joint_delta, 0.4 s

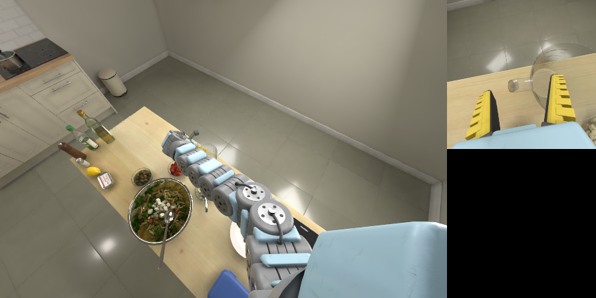R joints 72 20 -21 2 -51 -25 -94, 543 -508 121, -20 -44 -87, -95 30 7, 92. Torso joints 536. Base. Camera 240 -64 969, 15 -49 -86, -96 -29 0

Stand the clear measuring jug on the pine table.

R668461372522332458456500 B500500500
